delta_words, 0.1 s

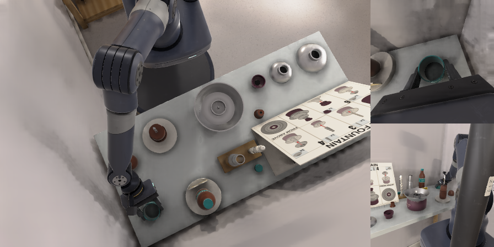R -111 987 -152, 36 70 -62, -87 0 -50, 57. Camera 1871, 0 99 15, 100 0 0

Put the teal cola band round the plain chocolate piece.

R right 0 tipaway 0 close 10
